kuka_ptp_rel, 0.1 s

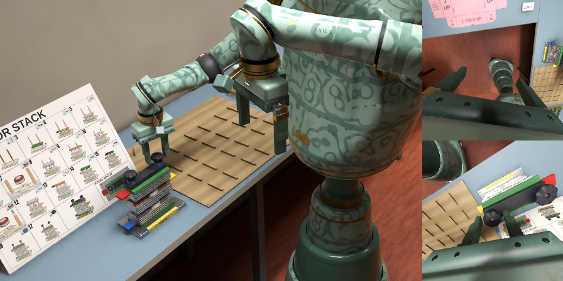R joints 35 34 -34 95 94 -133 -16, 454 -277 182, 0 -2 -100, 99 11 0, 47. L joints 132 47 -110 99 158 -119 89, 427 255 527, 0 0 -100, 0 -100 0, 110. Torso joints 473. Base. Camera 880 987 1068, -36 -76 -54, -88 47 -8

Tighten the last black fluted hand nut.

R: PTP_REL {A1 -0.31, A2 0.00, A3 0.39, A4 0.25, A5 -0.20, A6 0.12, A7 -12.36}
L: PTP_REL {A1 0.06, A2 -0.05, A3 -0.01, A4 -0.04, A5 0.07, A6 -0.04, A7 0.03}
